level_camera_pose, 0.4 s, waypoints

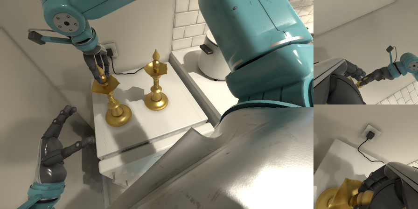R -196 305 351, -1 97 -26, 5 26 97, 21, tips 15 28 124, 24 63 125, 6 64 126. L -197 283 149, 69 -35 63, 67 0 -74, 96, tips 15 12 123, 21 -106 124, 4 -106 125. Base. Head -43 53. Camera 561, 0 80 60, 100 0 0
R451576338499597474505526597021t500500500i500500500m500500500 L451571287569465563567500426096t500500500i500500500m500500500 B500500500 E500500

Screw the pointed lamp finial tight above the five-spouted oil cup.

R451576338479597486580526554006t501513497i499494498m500492497
